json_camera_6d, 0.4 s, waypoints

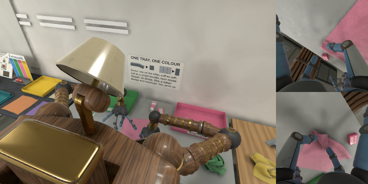R 80 377 1193, -10 78 62, -92 -31 24, 48, tips 0 -34 179, 146 0 157, 0 34 179, -146 0 157. L -156 279 1307, -10 98 17, 36 -13 92, 48, tips 0 34 179, 146 0 158, 0 -34 179, -146 0 157. Base. Camera 1908, -1 -80 -60
{"right": {"position": [0.080, 0.377, 1.193], "rotation": [-0.376, 0.549, -0.746, -0.921, -0.310, 0.236], "gripper": 0.048, "thumb": [0.000, -0.034, 0.179], "index": [0.146, 0.000, 0.157], "middle": [0.000, 0.034, 0.179], "ring": [-0.146, 0.000, 0.157]}, "left": {"position": [-0.156, 0.279, 1.307], "rotation": [-0.927, -0.158, 0.341, 0.361, -0.127, 0.924], "gripper": 0.048, "thumb": [0.000, 0.034, 0.179], "index": [0.146, 0.000, 0.158], "middle": [0.000, -0.034, 0.179], "ring": [-0.146, 0.000, 0.157]}, "base": [0.000, 0.000, 0.000]}

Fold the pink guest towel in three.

{"right": {"position": [0.099, 0.317, 1.228], "rotation": [-0.323, 0.568, -0.757, -0.946, -0.192, 0.259], "gripper": 0.048, "thumb": [0.000, -0.034, 0.179], "index": [0.146, 0.000, 0.157], "middle": [0.000, 0.034, 0.179], "ring": [-0.146, 0.000, 0.157]}, "left": {"position": [-0.143, 0.251, 1.335], "rotation": [-1.000, -0.017, 0.017, 0.021, -0.274, 0.961], "gripper": 0.048, "thumb": [0.000, 0.034, 0.179], "index": [0.145, 0.000, 0.158], "middle": [0.000, -0.034, 0.179], "ring": [-0.146, 0.000, 0.158]}, "base": [0.000, 0.000, 0.000]}
